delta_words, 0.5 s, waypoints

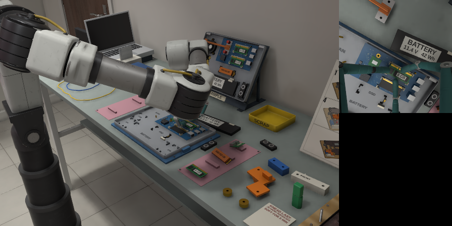R 10 675 1186, 5 100 5, 60 1 -80, 30, tips 0 -22 165, 18 11 166, -18 10 165. Base. Camera 680, -4 46 89, 100 8 0

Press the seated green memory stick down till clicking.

R right 5 down 4 near 11 tipnear 3 tipleft 3 close 13t500509502i494496502m506496502 B500500500
